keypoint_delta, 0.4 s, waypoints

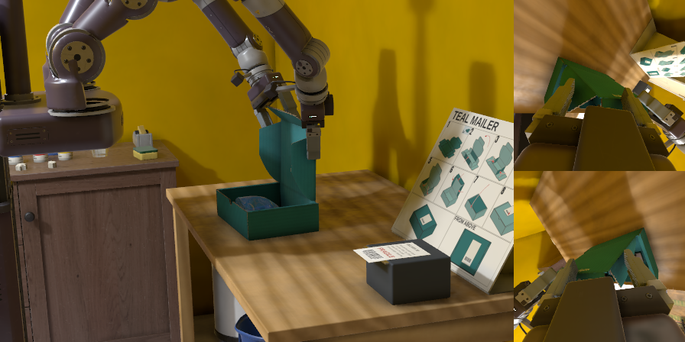R 110 338 1876, 3 85 53, -1 53 -85, 89. L 50 333 2041, 36 83 -42, 52 -56 -65, 88. Base. Camera 1322, -1 21 98, 100 4 0

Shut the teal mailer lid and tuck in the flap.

R469511499505500498499496506 L473519480490506501498498499 B500500500
